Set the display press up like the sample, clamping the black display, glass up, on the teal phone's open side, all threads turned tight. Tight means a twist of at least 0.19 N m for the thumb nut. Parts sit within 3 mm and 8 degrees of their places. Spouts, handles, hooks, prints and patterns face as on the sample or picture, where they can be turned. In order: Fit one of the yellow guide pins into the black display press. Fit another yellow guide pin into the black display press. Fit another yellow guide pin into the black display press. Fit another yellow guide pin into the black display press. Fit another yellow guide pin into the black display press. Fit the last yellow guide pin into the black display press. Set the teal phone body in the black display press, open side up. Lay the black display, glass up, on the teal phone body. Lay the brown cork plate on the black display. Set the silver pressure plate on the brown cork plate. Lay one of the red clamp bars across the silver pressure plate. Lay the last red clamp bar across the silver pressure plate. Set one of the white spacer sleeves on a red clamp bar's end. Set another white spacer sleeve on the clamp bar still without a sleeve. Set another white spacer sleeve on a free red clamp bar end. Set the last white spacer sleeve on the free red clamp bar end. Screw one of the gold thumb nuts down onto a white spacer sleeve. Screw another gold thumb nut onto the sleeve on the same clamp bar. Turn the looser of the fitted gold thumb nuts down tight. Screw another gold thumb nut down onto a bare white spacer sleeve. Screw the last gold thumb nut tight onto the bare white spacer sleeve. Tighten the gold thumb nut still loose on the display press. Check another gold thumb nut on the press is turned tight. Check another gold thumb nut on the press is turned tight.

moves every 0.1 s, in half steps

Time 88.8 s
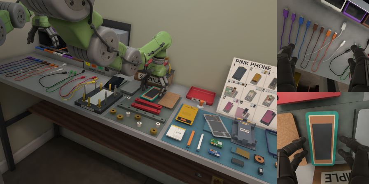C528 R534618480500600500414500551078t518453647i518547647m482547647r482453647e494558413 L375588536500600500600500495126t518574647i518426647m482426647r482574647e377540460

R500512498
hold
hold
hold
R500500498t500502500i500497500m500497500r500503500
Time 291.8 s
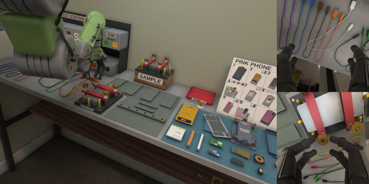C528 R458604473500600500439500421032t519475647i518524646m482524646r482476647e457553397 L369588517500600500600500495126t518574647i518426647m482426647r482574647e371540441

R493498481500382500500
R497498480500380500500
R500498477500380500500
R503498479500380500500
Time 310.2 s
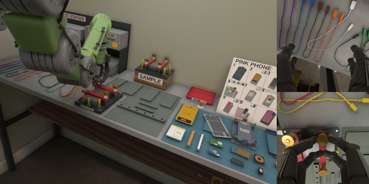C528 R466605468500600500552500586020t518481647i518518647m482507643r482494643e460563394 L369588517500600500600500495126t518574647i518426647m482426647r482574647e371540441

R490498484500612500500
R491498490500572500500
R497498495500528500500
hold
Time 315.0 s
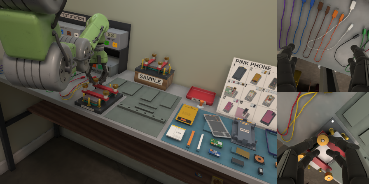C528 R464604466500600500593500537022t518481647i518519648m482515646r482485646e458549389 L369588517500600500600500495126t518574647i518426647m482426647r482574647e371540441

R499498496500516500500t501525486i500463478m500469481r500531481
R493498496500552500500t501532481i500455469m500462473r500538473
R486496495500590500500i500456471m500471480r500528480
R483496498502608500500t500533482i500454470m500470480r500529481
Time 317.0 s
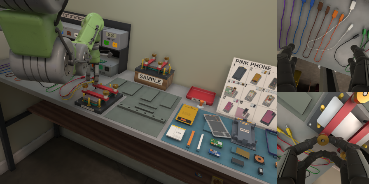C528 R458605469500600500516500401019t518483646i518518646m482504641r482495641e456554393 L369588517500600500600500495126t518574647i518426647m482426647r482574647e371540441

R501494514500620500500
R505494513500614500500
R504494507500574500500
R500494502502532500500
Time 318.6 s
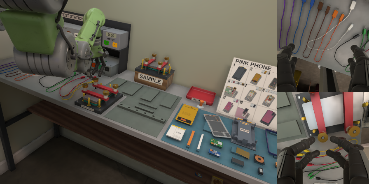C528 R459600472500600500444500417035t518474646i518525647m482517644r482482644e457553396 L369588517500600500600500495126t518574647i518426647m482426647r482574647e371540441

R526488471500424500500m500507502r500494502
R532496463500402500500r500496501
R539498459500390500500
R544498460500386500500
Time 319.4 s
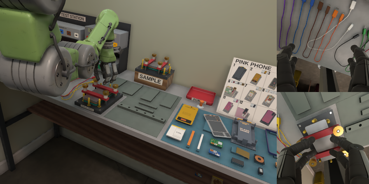C528 R475599459500600500577500436034t518475646i518525647m482524646r482476646e463551383 L369588517500600500600500495126t518574647i518426647m482426647r482574647e371540441

R554500470500390500500
R553500474500398500500
R541498481500420498500
R526500489500448498500
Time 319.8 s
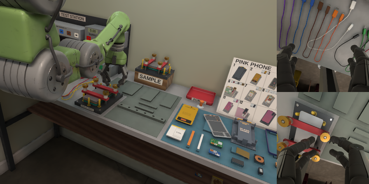C528 R486599454500600500600500501034t518475646i518525647m482524646r482476646e466548380 L369588517500600500600500495126t518574647i518426647m482426647r482574647e371540441

R513506495500474500500
R505514497
R501522498
R500526498
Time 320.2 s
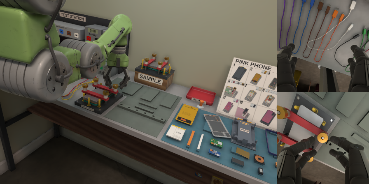C528 R487602453500600500599500513034t518475646i518525647m482524646r482476646e467549379 L369588517500600500600500495126t518574647i518426647m482426647r482574647e371540441

R500516498
hold
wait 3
R501500498
hold
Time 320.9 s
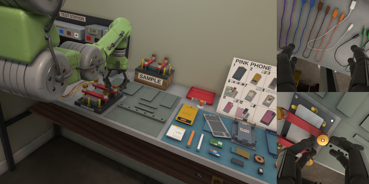C528 R487604454500600500599500513034t518475646i518525647m482524646r482476646e467550379 L369588517500600500600500495126t518574647i518426647m482426647r482574647e371540441

R501500498
R501500496
hold
hold
R501498498500496500500t500504501i500494500m500495501r500505501
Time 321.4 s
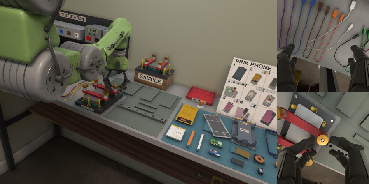C528 R487604453500600500599500513034t518475646i518525647m482524646r482476646e467550379 L369588517500600500600500495126t518574647i518426647m482426647r482574647e371540441

Rt500510501i500489500m500490501r500510501
R501498498500500500500t500511500i500488500m500488500r500512500
R500500498500506500500t500504499i500494498m500494498r500506498
R499500496500508500500t500515493i500477489m500479490r500521490
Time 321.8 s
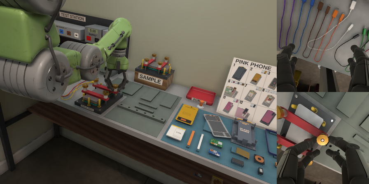C528 R487604454500600500599500513022t518481648i518519648m482514647r482486647e467550379 L369588517500600500600500495126t518574647i518426647m482426647r482574647e371540441

R497500497500516500500t500527485i500462477m500467479r500533479
R491498498500554500500t500533480i500455469m500463473r500537473
R485498500500594500500t500532481i500456470m500470478r500530478
R484498502500614500500t501533481i500454469m500469478r500531478
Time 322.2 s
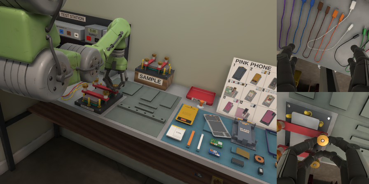C528 R486604454500600500597500477019t518483646i518518646m482504641r482495641e466552379 L369588517500600500600500495126t518574647i518426647m482426647r482574647e371540441

R485498506500620500500
R488498509500620500500
R491496513502620500500
R493496514502620500500
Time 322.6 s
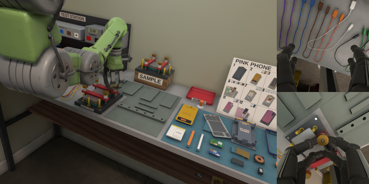C528 R483604456500600500546500411019t518483646i518518646m482504641r482495641e465555382 L369588517500600500600500495126t518574647i518426647m482426647r482574647e371540441

R498498515500620500500
R502498516500622500500
R506496515500620500500
R509496512500618500500
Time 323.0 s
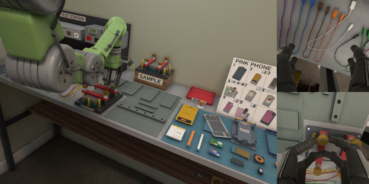C528 R483604460500600500463500407019t518483646i518518646m482504641r482495641e466557386 L369588517500600500600500495126t518574647i518426647m482426647r482574647e371540441

R511498512502620500500
R515496509502622500500
R518496506500620500500
R519498501500620500500
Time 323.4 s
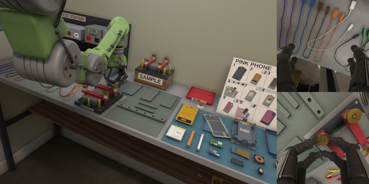C528 R485605462500600500406500467019t518483646i518518646m482504641r482495641e468559389 L369588517500600500600500495126t518574647i518426647m482426647r482574647e371540441

R518496499500612500500
R512496497500574500500
hold
hold
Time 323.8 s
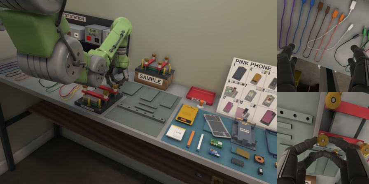C528 R488605463500600500402500519019t518483646i518518646m482504641r482495641e469560390 L369588517500600500600500495126t518574647i518426647m482426647r482574647e371540441

hold
R505496497500534500500
R509498494500560500500
R507496494500548500500
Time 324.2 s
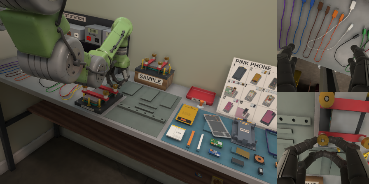C528 R489605462500600500408500539019t518483646i518518646m482504641r482495641e469561389 L369588517500600500600500495126t518574647i518426647m482426647r482574647e371540441

hold
R501496498
R501496498500502500500
R501496498500508500500
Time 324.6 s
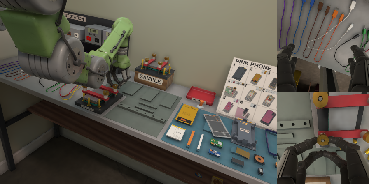C528 R489605462500600500411500546019t518483646i518518646m482504641r482495641e469561389 L369588517500600500600500495126t518574647i518426647m482426647r482574647e371540441

R505496495500534500500
R508496492500558500500
R507496494500546500500
R503496495500522500500
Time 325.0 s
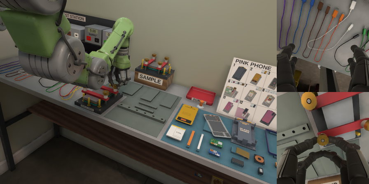C528 R490605461500600500427500568019t518483646i518518646m482504641r482495641e470561389 L369588517500600500600500495126t518574647i518426647m482426647r482574647e371540441

hold
Rt501532482i499454469
Ri499454469
Ri499454469
R501496498500504500500t501518493i499473488m500483491r500517491
R501496498500508500500t501500500i500499500m500499500r500501500
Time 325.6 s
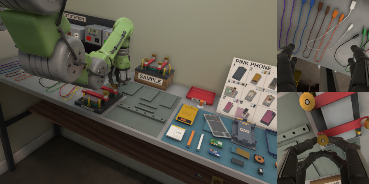C528 R490605461500600500428500570019t517483646i518518646m482505641r482495641e470562389 L369588517500600500600500495126t518574647i518426647m482426647r482574647e371540441

R503498497500510500500t500499500i500501500m500501500r500499500
R503498497500508500500t500499500i500501500
R501498496500506500500t500499499i500501499m500501499r500499499
R501500496500506500500t500498499i500501499m500502499r500498499
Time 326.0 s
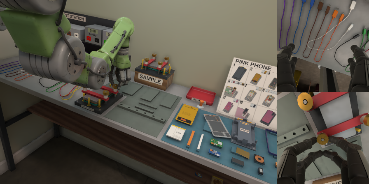C528 R490604461500600500432500573025t517480647i518521647m482507642r482493642e470562389 L369588517500600500600500495126t518574647i518426647m482426647r482574647e371540441

R500492494t501494499i500505499m500511502r500489502
R499476494500502500500t501494500i500505500m500514504r500487504
R494466485t501497500i500503500m500514504r500487504
R485466467t500500501m500509503r500491503
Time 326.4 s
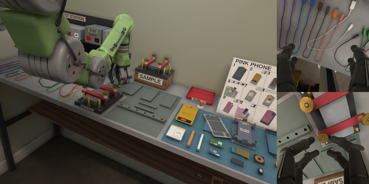C528 R490600460500600500434500575035t518474646i518525646m482519645r482481645e470561389 L369588517500600500600500495126t518574647i518426647m482426647r482574647e371540441

R474476445t500501501
R465488426m500503501r500497501
R465496426498498500500
R473498443
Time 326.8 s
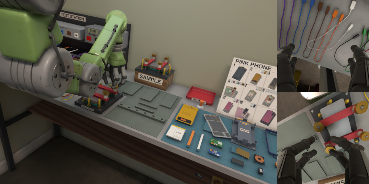C528 R484597448501600501433500575034t518475647i518525646m482524646r482476646e465563377 L369588517500600500600500495126t518574647i518426647m482426647r482574647e371540441

R485506467
R494522485
R499532496
R501534498
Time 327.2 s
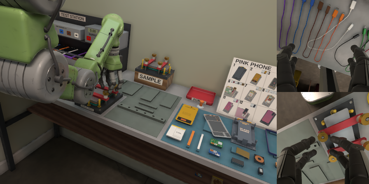C528 R482601444500600500433500574034t518475647i518525646m482524647r482476646e464566373 L369588517500600500600500495126t518574647i518426647m482426647r482574647e371540441

R499526496
R499512496
hold
hold
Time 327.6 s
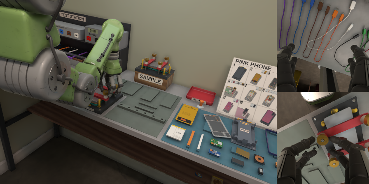C528 R482604443500600500433500574034t518475647i518525646m482524647r482476646e464568373 L369588517500600500600500495126t518574647i518426647m482426647r482574647e371540441

hold
R501498498500494500500t500506500i500495500m500495500r500505500
R500498498500488502500t500512500i500490500m500489500r500511500
R500498498500494502500t500512500i500489500m500488500r500511500
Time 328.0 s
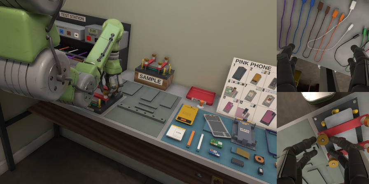C528 R482604444500600500430500571026t518480647i518521646m482521647r482480646e464568373 L369588517500600500600500495126t518574647i518426647m482426647r482574647e371540441

R501498496502504500500t500501499i500495500m500499500r500504500e500496500
R501498496502510500500t500513494i500483493m500486493r500514493
R501500496500510500500t500525486i500466481m500471482r500529482
R501500498500510500500t501534480i500455470m500461472r500538473
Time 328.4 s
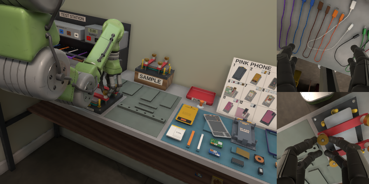C528 R482604443500600500433500575022t518482646i518519646m482506642r482495641e464567373 L369588517500600500600500495126t518574647i518426647m482426647r482574647e371540441

R501498498500514500500i500457471m500470479r500528480
R502498493500530500500t500535481i500455471m500470480r500529480
R504496491500546500500
R502496493500536500500t500533481
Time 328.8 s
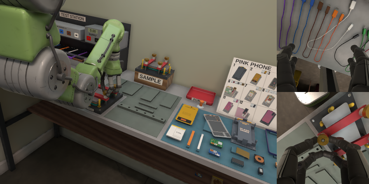C528 R482605443500600500450500586019t518483646i518518646m482505641r482495640e464568372 L369588517500600500600500495126t518574647i518426647m482426647r482574647e371540441

hold
Re500474492
hold
R500496498500506500500
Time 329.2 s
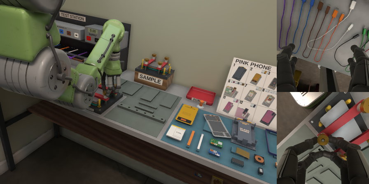C528 R483605442500600500455500589019t518483646i518518646m482505641r482495640e464568372 L369588517500600500600500495126t518574647i518426647m482426647r482574647e371540441

R500496494500530500500
R502496491502550500500
R502498491502540500500
Re501486498
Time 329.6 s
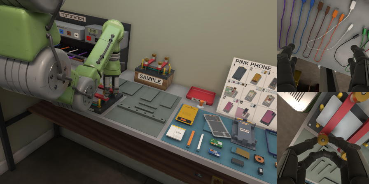C528 R483605441501600500478500598018t517484646i518518646m482505641r482495641e464570371 L369588517500600500600500495126t518574647i518426647m482426647r482574647e371540441

hold
Re502484501
Re502486501
Re502486501
R501498498500500500500t501525487i499465480m500476485r500523486
R501498496500506500500t500509497i500487495m500491496r500509496
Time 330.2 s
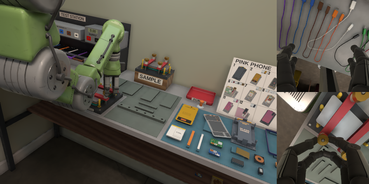C528 R483605441500600500477500597018t517484646i518518646m482505641r482495641e464569371 L369588517500600500600500495126t518574647i518426647m482426647r482574647e371540441

R501498496500512502500t500499500i500500501m500500501r500500501
R501498496500512502500t500499500i500501500m500501500r500499500
R501498496500508500500t501498500i500501500m500501500r500499500
R501498496500506500500t501498499i500502499m500501499r500499499
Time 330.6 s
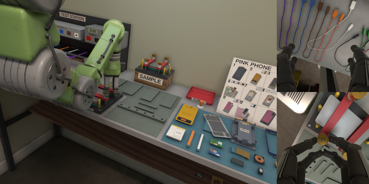C528 R483604441500600500484500599024t517481646i518521646m482507642r482493642e464569371 L369588517500600500600500495126t518574647i518426647m482426647r482574647e371540441

R499496496500506500500t501495500i500505500m500508501r500492501
R500484498t501495500i500506500m500512503r500488503
R496470499500496500500i500504501m500513504r500487504
R480464509500482500500i500501500m500511503r500490503
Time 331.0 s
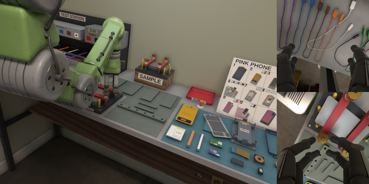C528 R483601441500600500485500599034t518476646i518526646m482517645r482483644e464567371 L369588517500600500600500495126t518574647i518426647m482426647r482574647e371540441

R458468523500464500500i500499500r500493502
R433480538500444500500m500504501
R415492548500430500500r500497501
R409498550500428500500
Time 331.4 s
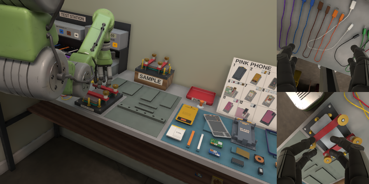C528 R470597449500600500450501587034t518475646i518525646m482524646r482476646e460562377 L369588517500600500600500495126t518574647i518426647m482426647r482574647e371540441

R418498543502434501500m500501500
R443498527502452501500
R468500512502474501500
R488512503500490502500
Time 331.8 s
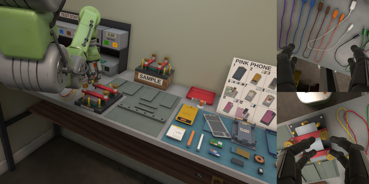C528 R457597456500600500423500564033t518475646i518525646m482524646r482476647e456560382 L369588517500600500600500495126t518574647i518426647m482426647r482574647e371540441

R498524499
R501532498
R501530498
R501518498502500500500
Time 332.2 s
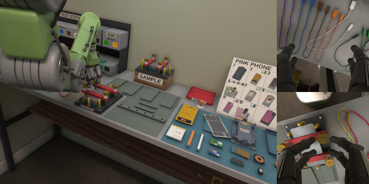C528 R457604456500600500423500563033t518475646i518525646m482524646r482476647e456563382 L369588517500600500600500495126t518574647i518426647m482426647r482574647e371540441

hold
hold
hold
R500500498500496500500t500502500i500498500m500498500r500503500
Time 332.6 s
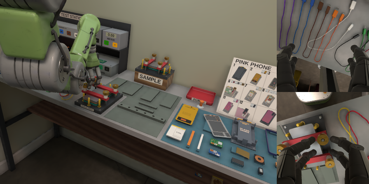C528 R457604456500600500422500563033t518475646i518525646m482524646r482476647e456564381 L369588517500600500600500495126t518574647i518426647m482426647r482574647e371540441

R500500498500492500500t500507500i500492500m500492500r500508500
R500498498500496500500t500511500i500489500m500488500r500512500
R501498498500504500500t500511500i500489500m500489500r500511500
R501498496500510500500t500507497i500488495m500489495r500512495
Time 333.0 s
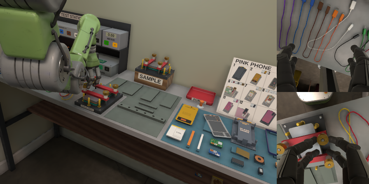C528 R457604456500600500421500562022t518481647i518519647m482515647r482485647e456564382 L369588517500600500600500495126t518574647i518426647m482426647r482574647e371540441

R501498496500510500500t500519490i500471485m500475486r500525486
R501500496500510500500t500530481i500457470m500464473r500536473
R501498496500514500500t501530482i500456471m500470478r500530478
R504496493500532500500t501533481i500455470m500469478r500531478
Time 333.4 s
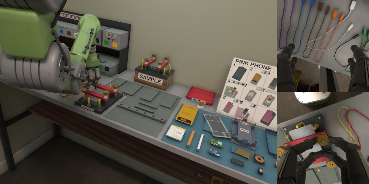C528 R457605456500600500427500568019t518483645i518517646m482505640r482495641e456564381 L369588517500600500600500495126t518574647i518426647m482426647r482574647e371540441

R506496492500546500500t501532482m500469480r500531479
R504496493502536500500
hold
R501496498500504500500
